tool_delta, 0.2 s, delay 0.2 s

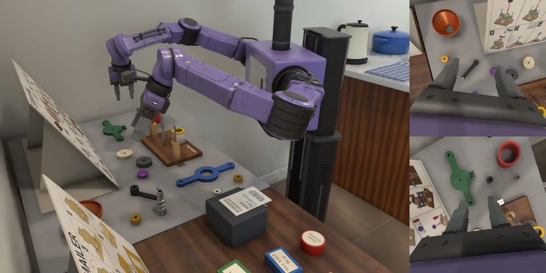R -315 433 1255, -10 94 34, 95 -1 30, 40. L -195 397 860, -50 86 -8, -16 0 99, 72. Base. Camera 613, -1 44 90, 100 2 0

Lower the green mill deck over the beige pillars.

R498488522476491573500 L500500500 B500500500
